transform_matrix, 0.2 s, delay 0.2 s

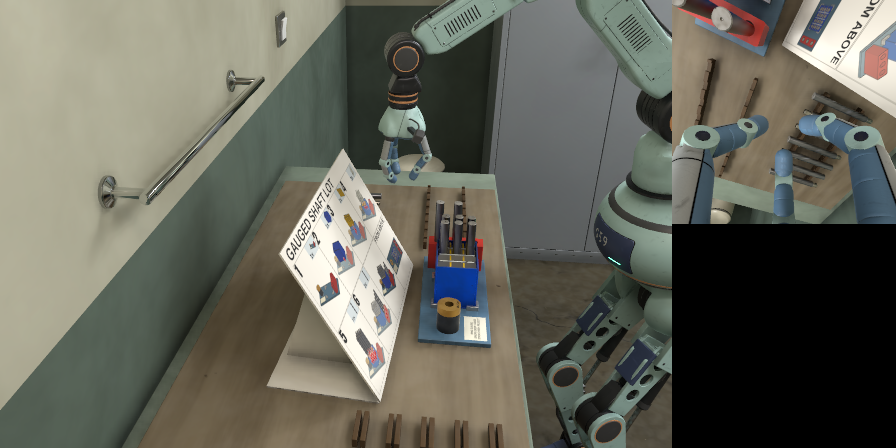R 529 -91 203, 0 -1 -100, 91 -42 1, 34, tips 0 -25 147, 22 12 147, -22 12 146. Base. Camera 873 1106 750, -15 -87 -47, -98 18 -3
matrix: 0.421 0.907 0.002 0.529 0.907 -0.421 -0.011 -0.091 -0.010 0.007 -1.000 0.203; gripper: 0.034; thumb: 0.000 -0.025 0.147; index: 0.022 0.012 0.147; middle: -0.022 0.012 0.146
base: 0.000 0.000 0.000

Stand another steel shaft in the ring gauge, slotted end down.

matrix: -0.102 0.995 -0.001 0.549 0.995 0.102 -0.012 -0.185 -0.012 -0.003 -1.000 0.178; middle: -0.021 0.012 0.146
